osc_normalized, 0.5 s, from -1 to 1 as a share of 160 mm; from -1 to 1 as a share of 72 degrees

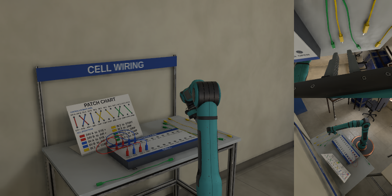R 485 -402 83, -57 -7 -82, 13 -99 0, 23. Camera -681 878 694, 79 -57 -24, -59 -81 -2

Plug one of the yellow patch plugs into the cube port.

[-0.012, -0.010, -0.229, -0.017, 0.153, -0.023, 0.59]
